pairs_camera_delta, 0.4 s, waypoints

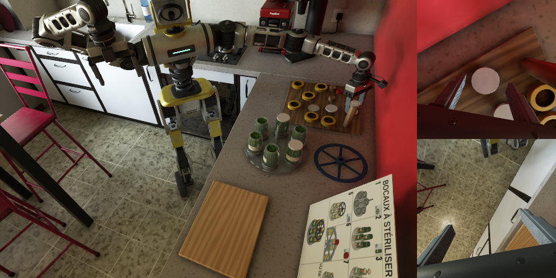R -290 -205 821, 10 68 73, 96 -27 12, 110. L 652 -149 1116, 16 76 63, -89 39 -24, 67. Base. Camera 1725, -10 -68 -73

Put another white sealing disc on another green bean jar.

R: position x=+0 y=+0 z=+0 | L: position x=+3 y=+16 z=+18 | base forward=+0 left=+0 turn_left=+0.0
